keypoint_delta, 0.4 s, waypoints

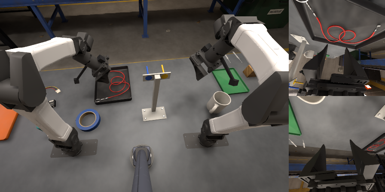R 279 465 420, -18 94 28, -81 2 -58, 75. L -202 542 466, 58 80 14, -24 1 97, 52. Camera 632, 0 84 55, 100 0 0

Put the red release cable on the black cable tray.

R500500500 L510464467454514524496510516
